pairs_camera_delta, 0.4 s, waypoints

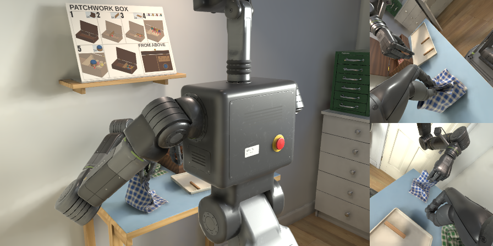R -24 157 1326, -13 98 15, -80 -1 -60, 0, tips 14 40 123, 24 47 125, 6 49 125, -10 42 60, -22 41 55. L -146 208 1201, -15 96 23, -77 3 -64, 0, tips 14 -38 126, 25 -48 125, 7 -50 126, -10 -43 56, -22 -41 51. Base. Camera 604, -2 -97 -26

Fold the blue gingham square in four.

R: position x=+0 y=+0 z=+0 rotation rx=-0.1 ry=-0.1 rz=+0.2 thumb thumb_x=+1 thumb_y=+3 thumb_z=+0 index index_x=+1 index_y=+2 index_z=+0 middle middle_x=+0 middle_y=+0 middle_z=+0 ring ring_x=+0 ring_y=+0 ring_z=+0 little little_x=+1 little_y=+0 little_z=-1 | L: position x=+5 y=+3 z=+6 rotation rx=-1.3 ry=-0.7 rz=+2.3 grip=+1 thumb thumb_x=+2 thumb_y=-23 thumb_z=-8 index index_x=-4 index_y=+10 index_z=-4 middle middle_x=-1 middle_y=+9 middle_z=-5 ring ring_x=+0 ring_y=+0 ring_z=+0 little little_x=+0 little_y=+0 little_z=+0 | base forward=+0 left=+0 turn_left=+0.0
